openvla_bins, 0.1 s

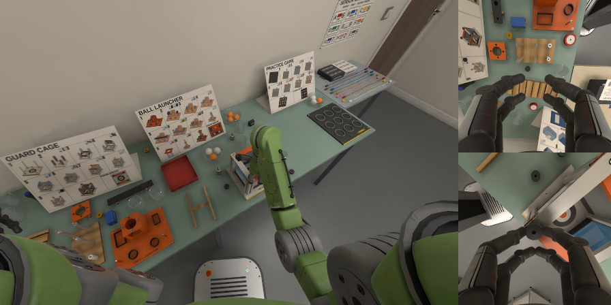R 112 104 748, 0 58 81, 19 -80 57, 21, tips 18 -19 147, 18 18 147, -18 7 143, -18 -6 143. L -628 253 501, 0 58 81, 52 70 -50, 30, tips 18 23 146, 18 -23 147, -18 -23 147, -18 23 146. Base. Camera 839, 0 -58 -81

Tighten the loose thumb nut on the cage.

128 129 128 128 133 135 12 128 128 128 128 128 128 128 128 128 128 128 128 128 128 128 128 128 128 62 128 128 128 128 128 128 128 128 128 128 128 128 128 128 128
